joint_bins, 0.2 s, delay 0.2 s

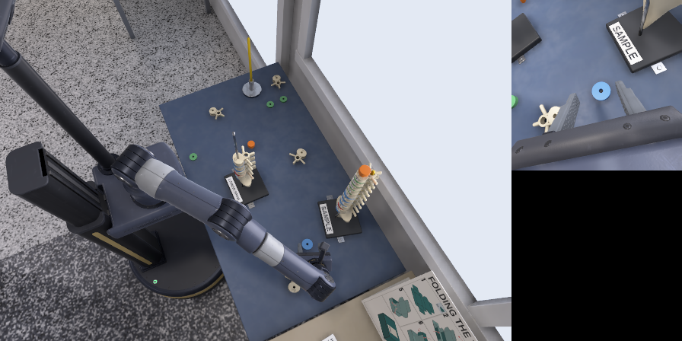R joints 55 87 26 35 93 -128, 498 -402 77, 25 62 -74, 92 -39 -1, 60. Torso joints 535. Base. Camera 253 -581 1287, 14 40 -91, 92 -39 -3

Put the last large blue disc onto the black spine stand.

128 128 128 128 128 128 140 128 128 128 128
